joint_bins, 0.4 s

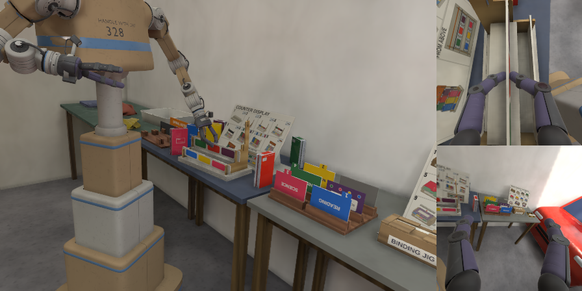R joints -43 26 45 139 -48 10 116, 305 -306 438, 81 55 -20, 58 -74 35, 126, tips 0 -74 146, 0 74 147. L joints -2 52 -51 97 -1 -27 138, 328 319 100, 56 -19 -81, -37 -93 -4, 1, tips 0 7 145, 0 -11 146. Torso joints 736. Base. Camera 884 -1000 506, -36 89 -28, 92 38 5

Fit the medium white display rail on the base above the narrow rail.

128 128 128 128 128 128 128 255 128 128 128 128 128 128 126 132 129 134 128 126 129 14 128 130 128 128 126 128 128 128 128 128
